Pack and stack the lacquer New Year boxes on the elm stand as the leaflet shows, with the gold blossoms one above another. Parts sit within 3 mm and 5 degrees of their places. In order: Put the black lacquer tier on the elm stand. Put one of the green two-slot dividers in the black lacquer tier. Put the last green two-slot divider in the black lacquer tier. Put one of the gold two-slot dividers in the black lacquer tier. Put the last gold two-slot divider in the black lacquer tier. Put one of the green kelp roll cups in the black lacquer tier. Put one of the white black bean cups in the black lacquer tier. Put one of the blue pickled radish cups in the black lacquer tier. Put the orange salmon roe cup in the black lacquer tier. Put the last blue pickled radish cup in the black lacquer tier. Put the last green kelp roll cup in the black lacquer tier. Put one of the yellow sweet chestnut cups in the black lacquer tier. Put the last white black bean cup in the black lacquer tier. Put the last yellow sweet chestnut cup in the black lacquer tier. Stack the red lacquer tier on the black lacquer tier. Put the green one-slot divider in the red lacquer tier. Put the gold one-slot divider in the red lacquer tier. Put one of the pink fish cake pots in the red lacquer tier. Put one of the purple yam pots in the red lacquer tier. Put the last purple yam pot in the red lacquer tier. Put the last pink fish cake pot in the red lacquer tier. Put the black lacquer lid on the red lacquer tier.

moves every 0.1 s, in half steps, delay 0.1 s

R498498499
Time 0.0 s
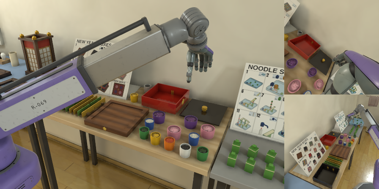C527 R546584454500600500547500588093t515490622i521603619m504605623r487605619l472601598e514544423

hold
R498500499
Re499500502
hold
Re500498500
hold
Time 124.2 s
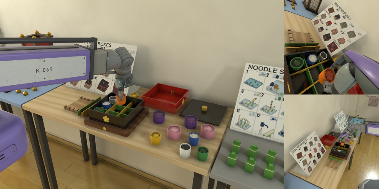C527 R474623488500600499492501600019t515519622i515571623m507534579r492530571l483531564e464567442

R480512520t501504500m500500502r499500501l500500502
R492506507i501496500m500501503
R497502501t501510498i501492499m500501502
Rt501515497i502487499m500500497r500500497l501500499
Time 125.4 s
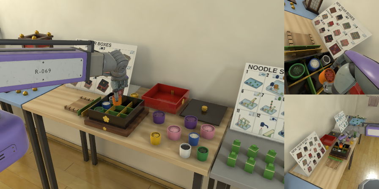C527 R470627492500600499492501600019t514518622i515571623m507534579r492530571l482531564e460571446

R501548498t501512498i501490499m500500501r500500499l501500501
R501544498t501510499m500499496r500499496l501500497
R501536498t501508499i501493499
R501520498t501506499i501494499r500499496l501500498
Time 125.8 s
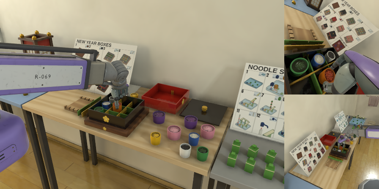C527 R470638492500600500492500600018t515519622i515571623m507534580r492530572l483531564e460579447

Rt500505499i500495500m499500500r499500499l501500501
Ri500496500m500500502r499500501l500500502
Rt500504500m500501503r499501502l500500503
Rt500503500i500497500
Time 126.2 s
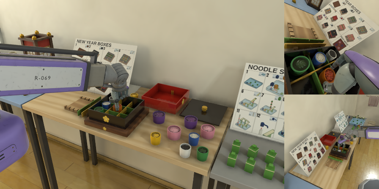C527 R470639492500600500492500600019t515519622i515572623m506534578r492530571l483531563e460582447

R500500500500502500500t500501500i500499500m500500499r500500499l501500500
R500500500500504500500t500500499i500501500l501500498
R501500498500506500500
R501498498500506500500t500499500i500502500
R499496497
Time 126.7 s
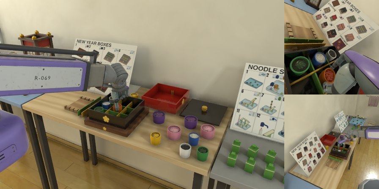C527 R470639492500600499495501600021t514518622i515572623m507534579r492530571l482531563e459582447

R500494496t500497500i500504500
R500482496t500494500i500508500m500500502r500500502l500500502
R502468496t501496500m500501504r500501503
R510458492500502500500t501499500i500504500m500501505r500500504l500502504
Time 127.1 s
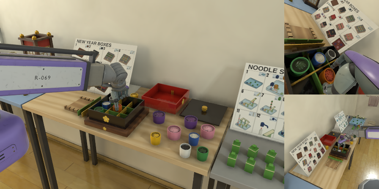C527 R470638492500600499496501600026t514515622i515577623m507534579r492530571l482531563e459580446

R524458485500506500500t501502500m500501504r500501503l500502504
R550466472500508500500m500501503r500501503l500501502
R570478461500510500500i500499500m500501503r500501502l500500502
R584488450500514500500r500500502l500500502
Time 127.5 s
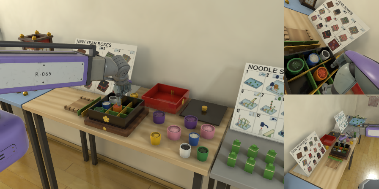C527 R475630489500600499500501600029t515514622i515581623m507535584r492531576l482532567e462574443

R588498445500518500500l500500503
R592506443500522500500
R593510443499524497500
R592510443499524497500
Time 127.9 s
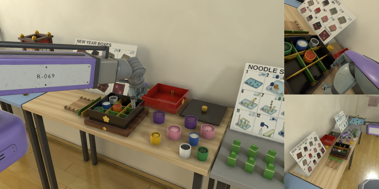C527 R493629478499600500512500599028t515515622i515580623m507536586r492531578l482532570e475573435

R591512444498522499500
R593514443498522499500
R593516445498522499500
R591516444499524497500
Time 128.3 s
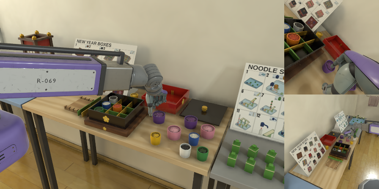C527 R512632467500600499528501596028t515515622i515580623m507536586r492531578l482532570e488576426

R589516444501524498500
R589516444501522498500
R590516446498522499500
R587516449498522499500
